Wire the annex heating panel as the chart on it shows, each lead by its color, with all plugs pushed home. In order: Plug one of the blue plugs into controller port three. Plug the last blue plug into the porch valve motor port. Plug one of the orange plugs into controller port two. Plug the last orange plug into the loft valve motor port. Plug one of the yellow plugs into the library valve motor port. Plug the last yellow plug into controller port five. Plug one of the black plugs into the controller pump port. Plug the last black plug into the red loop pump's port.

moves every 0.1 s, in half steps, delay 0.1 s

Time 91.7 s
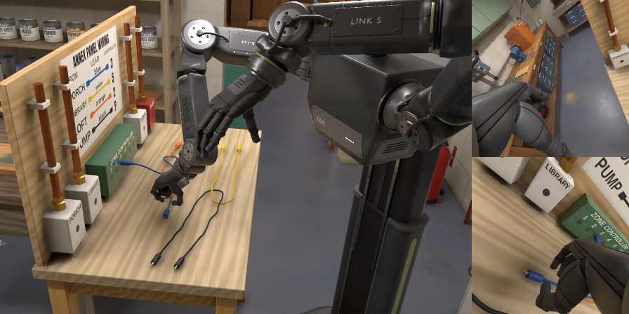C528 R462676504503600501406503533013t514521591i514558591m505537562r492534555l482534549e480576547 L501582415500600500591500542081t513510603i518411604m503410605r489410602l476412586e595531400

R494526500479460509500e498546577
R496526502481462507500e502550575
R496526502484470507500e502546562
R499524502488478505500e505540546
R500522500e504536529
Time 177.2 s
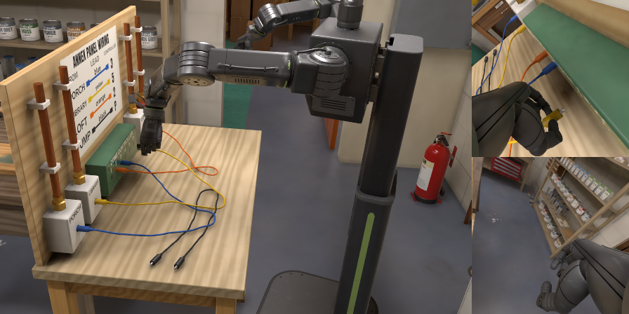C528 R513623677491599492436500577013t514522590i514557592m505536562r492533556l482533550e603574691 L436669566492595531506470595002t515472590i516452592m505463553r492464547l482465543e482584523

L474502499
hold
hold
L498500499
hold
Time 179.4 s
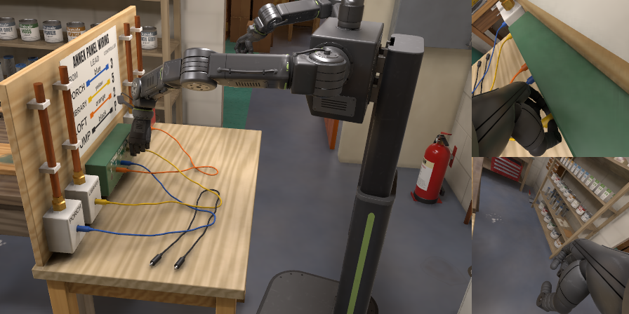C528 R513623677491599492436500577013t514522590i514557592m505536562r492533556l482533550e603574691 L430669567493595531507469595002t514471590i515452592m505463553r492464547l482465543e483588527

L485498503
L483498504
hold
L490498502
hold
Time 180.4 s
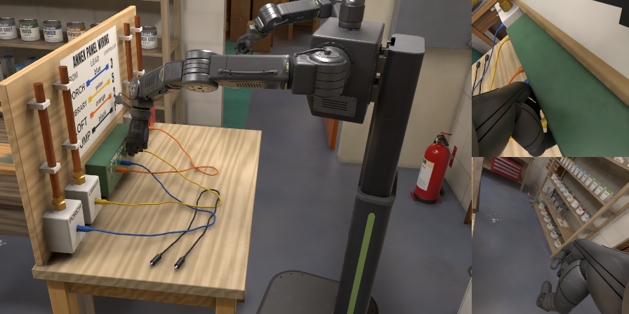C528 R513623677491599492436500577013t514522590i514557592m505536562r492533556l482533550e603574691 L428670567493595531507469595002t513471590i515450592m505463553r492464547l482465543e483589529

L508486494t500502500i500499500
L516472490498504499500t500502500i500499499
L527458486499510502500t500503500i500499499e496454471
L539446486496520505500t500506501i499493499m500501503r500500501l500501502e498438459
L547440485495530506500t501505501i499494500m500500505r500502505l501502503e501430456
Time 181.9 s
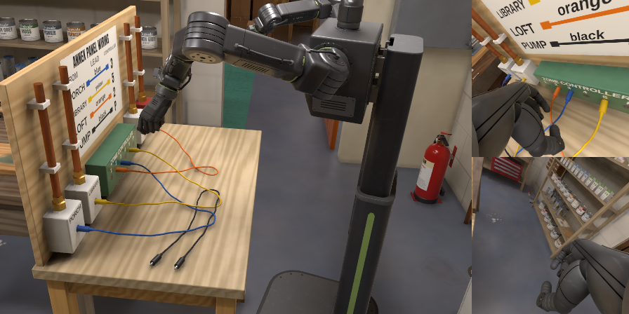C528 R513623677491599492436500577013t514522590i514557592m505536562r492533556l482533550e603575691 L447642549499597522569484571013t514479590i514442592m505463562r492466555l482467550e490560494

L527452431492548509500e548496394
L527452428491548508500e554508391
L527450428491548508500e560522386
L528452430492548509500e567538387
L527452431492548509500e573562386
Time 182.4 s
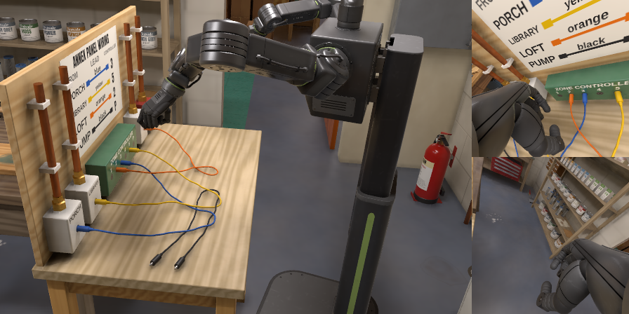C528 R513623677491599492436500577013t514522590i514557592m505536562r492533556l482533550e603574691 L452632535500599517589492545013t514479590i514442592m505463562r492466555l482467550e501561472

L527454431492546509500e579572391
L525456437492542509500e574572413
L521464447494536508500e564564434
L514476465e542546460
hold
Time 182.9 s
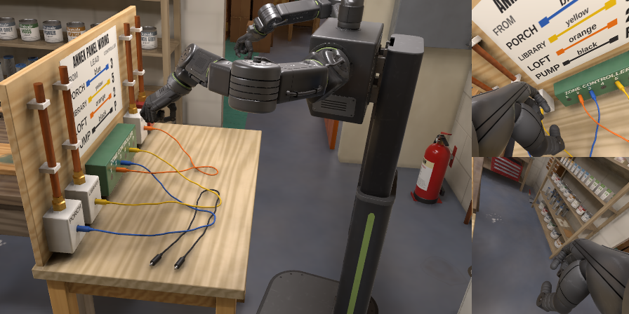C528 R513623676491599492436500577013t514522590i514557592m505536562r492533556l482533550e603574691 L456624523498599513598499519013t514479590i514442592m505463562r492466555l482467550e515574454

hold
hold
hold
hold
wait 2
L503498500
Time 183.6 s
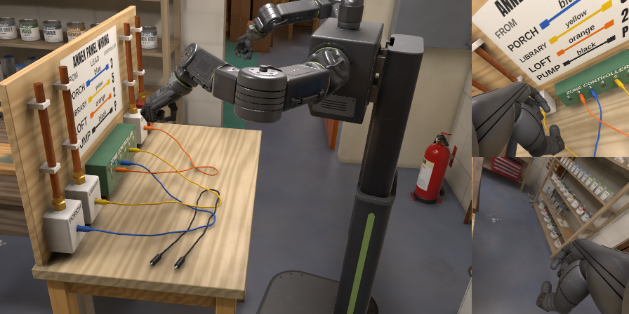C528 R513623677491599492436500577013t514522590i514557592m505536562r492533556l482533550e603574691 L456623522498599512598499518013t514479590i514442592m505463562r492466555l482467550e516576453

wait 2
B500502502
B499510509
L503498497500502500500 B498520519
B497530529
B496540538
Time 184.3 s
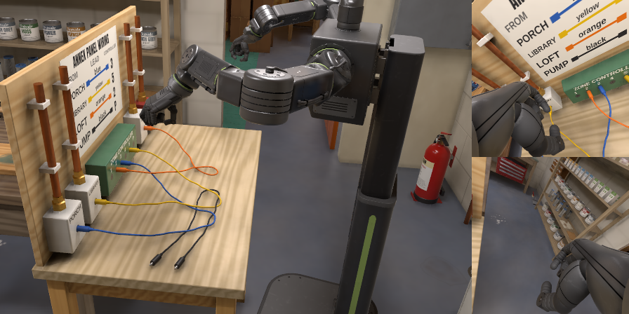C528 R505624666491599491432500573013t514522590i514557592m505536562r492533556l482533550e594574684 L457623509498599511597500522013t514479590i514442592m505463562r492466555l482467550e521576441

B495548545
B494554551
B493558555
B493561558
B492562559
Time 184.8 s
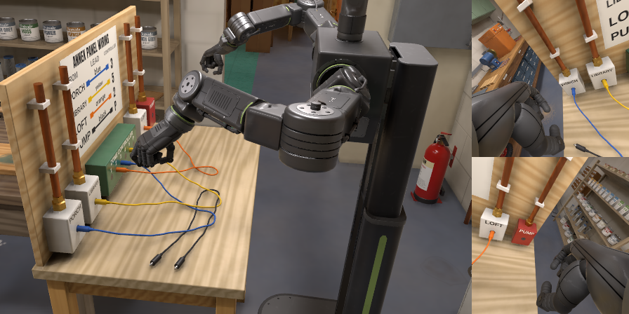C528 R480623616493599490419500559013t514522590i514557592m505536562r492533556l482533550e564575652 L464623452496599511591499541013t514479590i514442592m505463562r492466555l482467550e539576400

B492562558
B493559556
B494554551
L502498504 B495547545
B496539538
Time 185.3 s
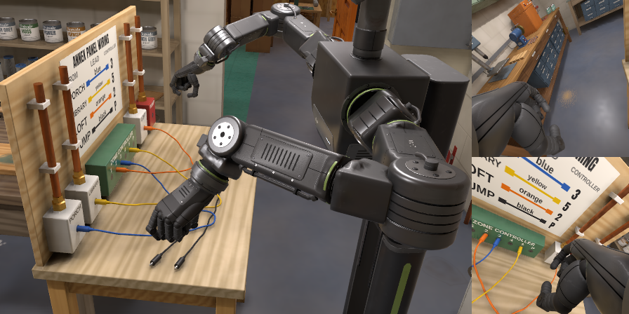C528 R466623560495599490409500541013t514522590i514557592m505536562r492533556l482533550e541574614 L483624397493599511581499558013t514479590i514442592m505463562r492466555l482467550e567576362

B497530529
B498521519
B499510509
hold
hold
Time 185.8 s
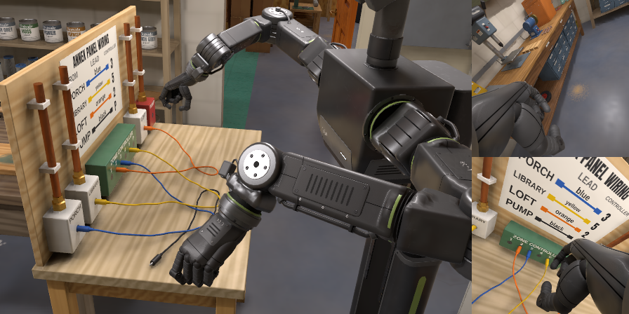C528 R464623543496599489406500535013t514522590i514557592m505536562r492533556l482533550e535575601 L491623381493599510577499563013t514479590i514442592m505463562r492466555l482467550e577575351

hold
hold
hold
R504504483
R502514470500502500500
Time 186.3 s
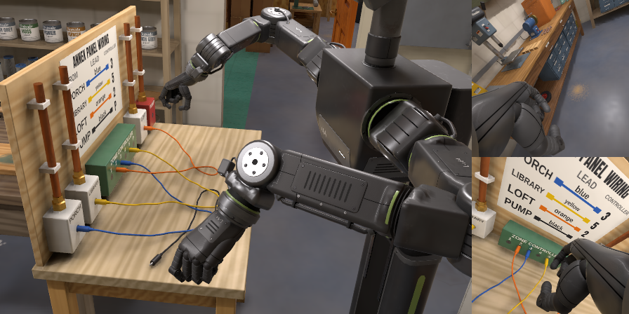C528 R464623543496599489407500535013t514522590i514557592m505536562r492533556l482533550e534574601 L491623382493599510577499563013t514479590i514442592m505463562r492466555l482467550e577576351

R500528442
R499538415500504500500
R500546392500504500500
R501552378500504500500e385460400
R501556372499504502500e386468387
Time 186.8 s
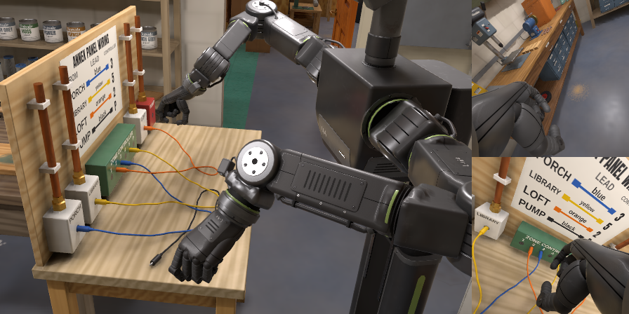C528 R463631527496599490407500538013t514522590i514557592m505536562r492533556l482533550e518567590 L491623382493599510577499563013t514479590i514442592m505463562r492466555l482467550e577576351

R502558371499506502500
R502558371
R502556371497504500500e410496355
R502556371497504500500e422500347
R501556372497506500500e437494339
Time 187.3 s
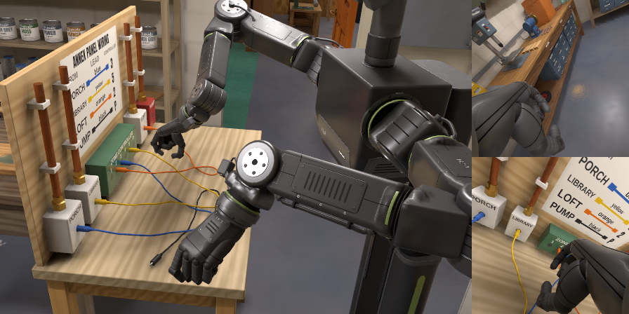C528 R463643501495599490409500541013t514522590i514557592m505536562r492533556l482533550e498564563 L491623382493599510577499563013t514479590i514442592m505463562r492466555l482467550e577576351

R503556374e450510342
R501558375500506500500e462520344
R501560378e473534356
R502568383499504502500
R503580395499504502500
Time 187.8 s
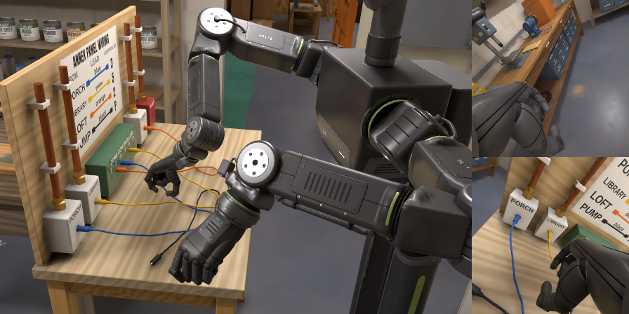C528 R463655476495599490411500545013t514522590i514557592m505536562r492533556l482533550e490569532 L491623382493599510577499563013t514479590i514442592m505463562r492466555l482467550e577576351

R501590409499506502500
R501590425
R501580440499504502500
R501554464
R500528484
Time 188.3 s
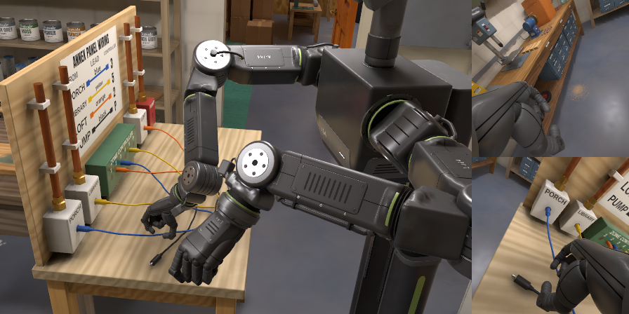C528 R463672460495599490412500547013t514522590i514557592m505536562r492533556l482533550e490583515 L491623382493599510577499563013t514479590i514442592m505463562r492466555l482467550e577576351

R500510497
hold
hold
hold
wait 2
R500498506
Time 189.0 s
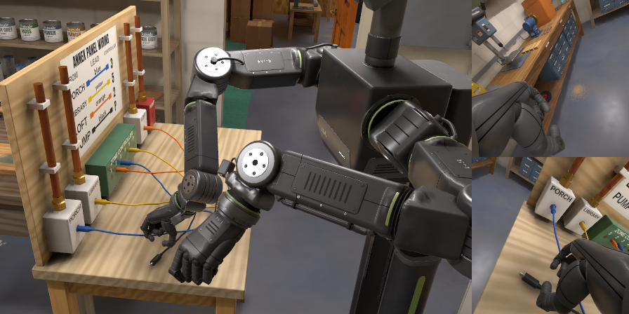C528 R463673460494599490412500547013t514522590i514557592m505536562r492533556l482533550e491585514 L491623382493599510577499563013t514479590i514442592m505463562r492466555l482467550e577576351

hold
R500498506
hold
hold
R500508500
R498518496
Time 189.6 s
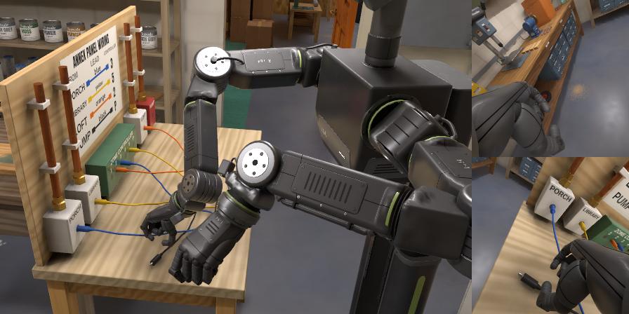C528 R463673460494599490412500548013t514522590i514557592m505536562r492533556l482533550e491585514 L491623382493599510577499563013t514479590i514442592m505463562r492466555l482467550e577576351

R496532492
R496542486497500500500e506544484
R496544486e506554490
R498542490e506552492
R500532497e505540494
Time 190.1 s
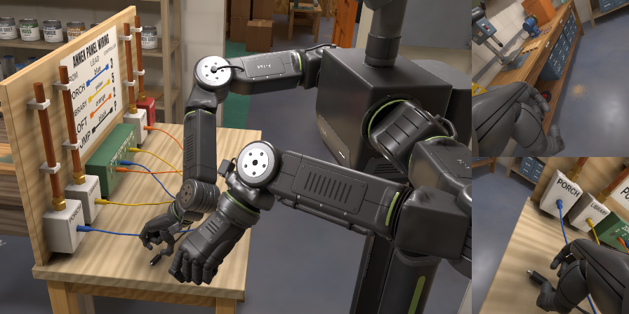C528 R462680458494599489412500548013t514522590i514557592m505536562r492533556l482533550e491593512 L491623382493599510577499563013t514479590i514442592m505463562r492466555l482467550e577575351

R502524501e504528495
hold
hold
hold
hold
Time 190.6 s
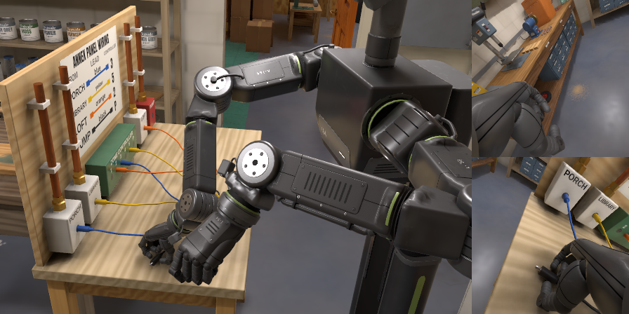C528 R461684457494599489412500548013t514522590i514557592m505536562r492533556l482533550e492596512 L491623382493599510577499563013t514479590i514442592m505463562r492466555l482467550e577576351

Rt501502500i501497500
Rt501505500i501495500
Ri501495500
Ri500495500
Ri500495500
Rt500501500i500495500
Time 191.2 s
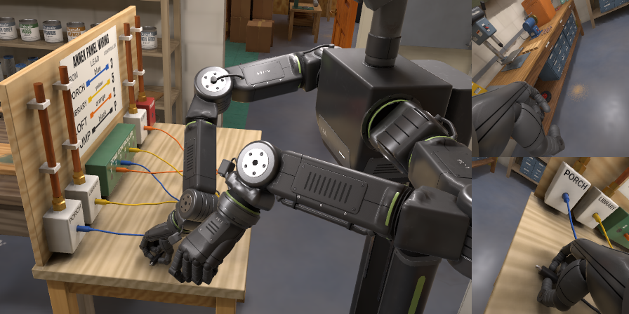C528 R461684457494599489412500548005t515527590i515551592m505536562r492533556l482533550e492596512 L491623382493599510577499563013t514479590i514442592m505463562r492466555l482467550e577576351

Rt500499500i500498499
Rt500502498i501497497m500500498r500500498l500500498
Rm500500497
Rt501505498i501496498r500500497l501500498
Rm500500497l501500498
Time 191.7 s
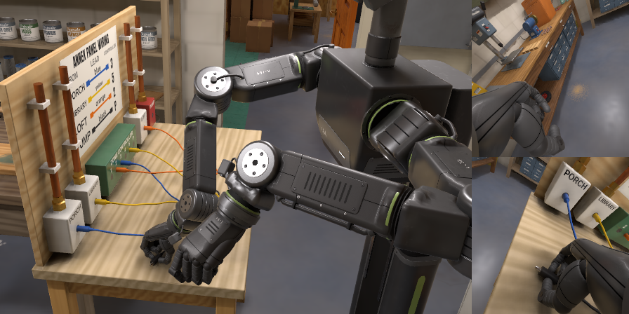C528 R461684457494599489412500548004t515526590i516549591m505536560r492533554l482533548e492596512 L491623382493599510577499563013t514479590i514442592m505463562r492466555l482467550e577576351

Ri500496500r500500498
Rt500504499i500496499m500500497r500500498l500500498
Rr500500498l500500498
hold
Rt500506498i501494497m500501498r499501498l500501499
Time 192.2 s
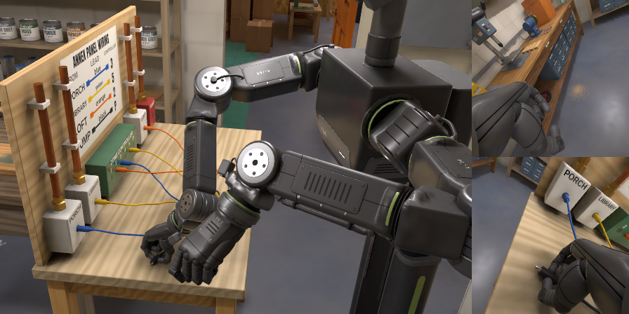C528 R461684457494599489412500548004t515527590i515549592m505536556r492533551l482533545e492596512 L491623382493599510577499563013t514479590i514442592m505463562r492466555l482467550e577576351

R502492501t501512494i502489493m500501499r499501499
R502480501500502500500t502518490i504483489
R502454504500506500500t503519489i503483488m500500499r500501499l500501499
R506428508498510499500t503519489i502482488
R512400510497516497500t503519489m500500498r500501498l500501499e490426518
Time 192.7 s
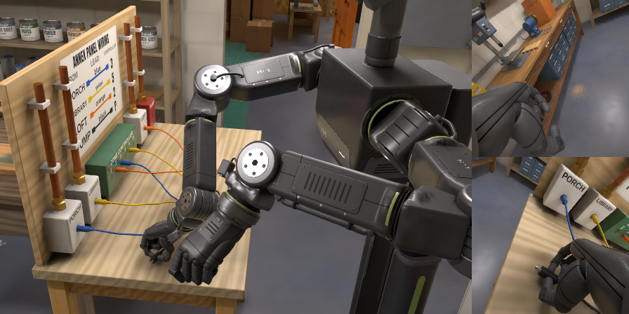C528 R461680457494599489413500549002t514528590i516548592m505537554r491535549l482534544e491592513 L491623382493599510577499563013t514479590i514442592m505463562r492466555l482467550e577576351

R521384518494522498500e497394513
R540392534493526496500i504482487r500501499l500500499e502382513
R559412551494528495500e510382513
R582442570494530495500e510404522
R601466586494532495500e513416522
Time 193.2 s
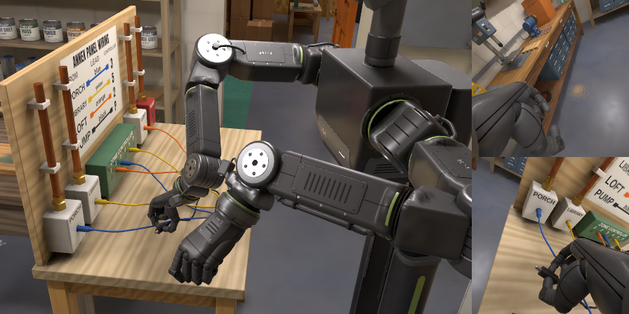C528 R468661463493599485421504562002t514528590i515548592m505537553r492536547l482535543e491571516 L491623382493599510577499563013t514479590i514442592m505463562r492466555l482467550e577576351

R611480597495532493500e511434530
R613488602494532492500e507452538
R607490609495532493500e504466548
R594492614495532493500e508460546
R577494626494532495500e509462560
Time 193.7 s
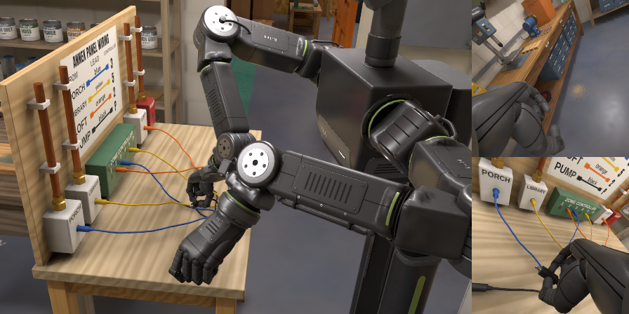C528 R489657481493598481436510577002t515528590i515548592m505537553r492536547l482535543e493560524 L491623382493599510577499563013t514479590i514442592m505463562r492466555l482467550e577576351

R558498636492532494500e511468583
R539500643492532494500
R518500646494532492500
R492500643495532493500e529504661
R467500637494532495500e545532691
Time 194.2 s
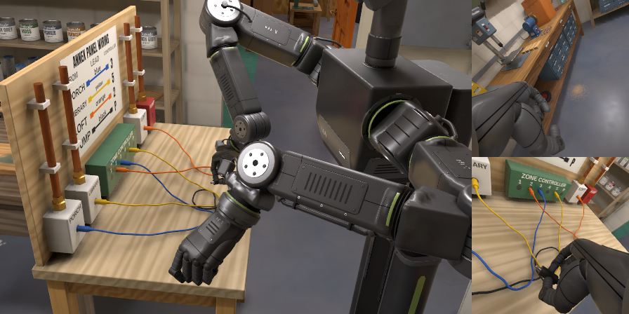C528 R497656508492597478455517588002t515528590i515548592m505537553r492536547l482535543e496556547 L491623382493599510577499563013t514479590i514442592m505463562r492466555l482467550e577576351

R445500632494532495500e565554702
R433502632494532495500e582562691
R427502635495532496500e591562661
R424502632494532498500e591558630
R424500632494532498500e588554606
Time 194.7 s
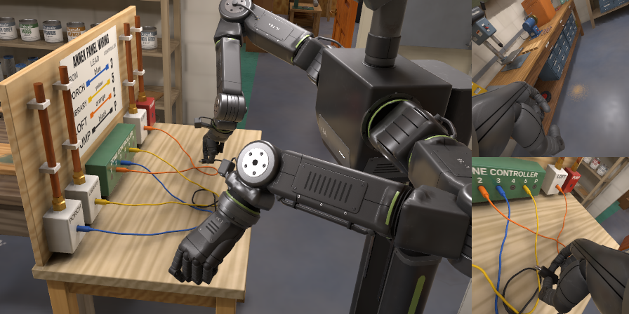C528 R485656533491596475475522594002t515528590i515548592m505537553r492536547l482535543e511566583 L491623382493599510577499563013t514479590i514442592m505463562r492466555l482467550e577576351

R423500631494532498500e575544579
R421502630494532498500e558540555
R420506629494532498500e543540539
R415516619493532496500e517544520
R411526611494530498500e492538501
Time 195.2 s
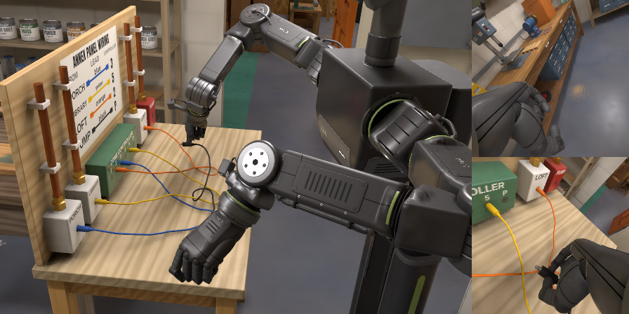C528 R469657558488595472497528596002t515528590i515548592m505537553r492536547l482535543e523575595 L491623382493599510577499563013t514479590i514442592m505463562r492466555l482467550e577576351

R417534595494528498500e476534488
R427536574496524499500e466530479
R451526548
R474514525
hold
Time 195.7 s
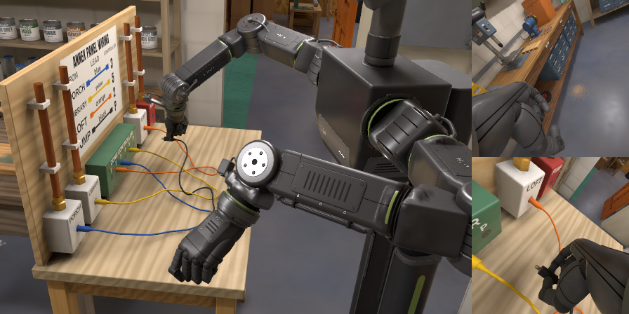C528 R454663574486595471513531594002t515528590i515548592m505537553r492536547l482535543e519580592 L491623382493599510577499563013t514479590i514442592m505463562r492466555l482467550e577576351

hold
hold
hold
hold
hold
hold
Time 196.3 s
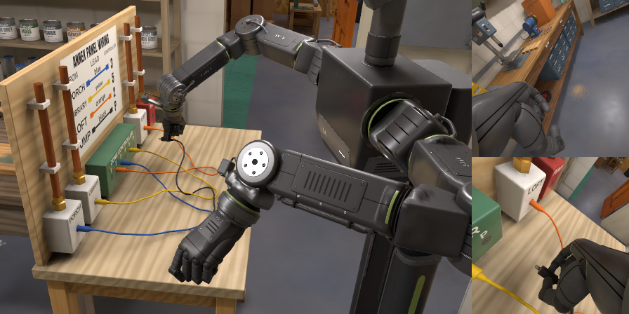C528 R453664575485594471513531594002t515528590i515548592m505537553r492536547l482535543e518580592 L491623382493599510577499563013t514479590i514442592m505463562r492466555l482467550e577575351

R503500500
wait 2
R490504499
R476508501500498500500
R451518503500496500500
R430524506501494498500e445528453
R418528507501494498500
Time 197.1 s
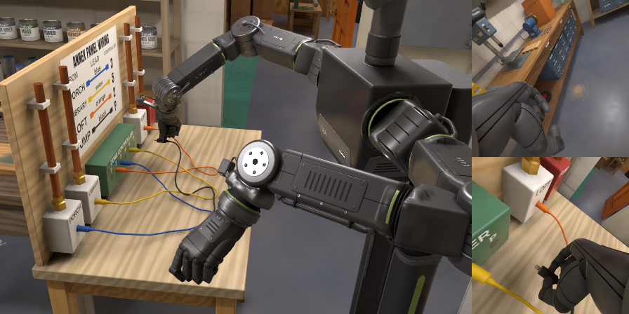C528 R446666575486595471512531594002t515528590i515548592m505537553r492536547l482535543e513582588 L491623382493599510577499563013t514479590i514442592m505463562r492466555l482467550e577575351

R421526506500494500500
R436518504
R455508504
R475502502
hold
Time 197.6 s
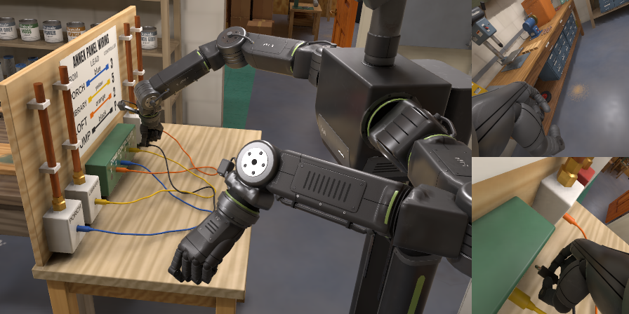C528 R434670576487595470510531595002t515528590i515548592m505537553r492536547l482535543e505587579 L491623382493599510577499563013t514479590i514442592m505463562r492466555l482467550e577575351

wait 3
R502498501
hold
R497496503
R495496503500498500500
R492496504
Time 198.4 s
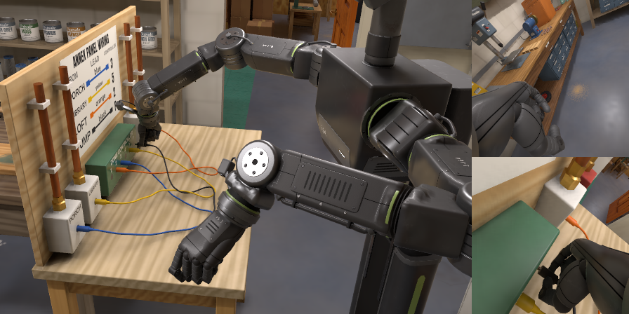C528 R433670576487595470509531595002t515528590i515548592m505537553r492536547l482535543e504588578 L491623382493599510577499563013t514479590i514442592m505463562r492466555l482467550e577575351

R490498502
R490498502
R490498502
hold
hold
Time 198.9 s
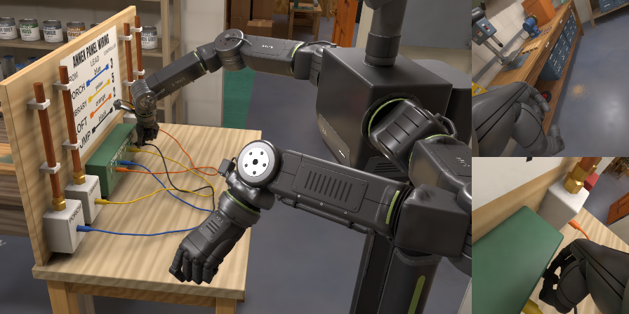C528 R431669577487595470509531595002t514528590i515548592m505537553r492536547l482535543e503588577 L491623382493599510577499563013t514479590i514442592m505463562r492466555l482467550e577575351

hold
hold
R494498498
R490498499
R487498500
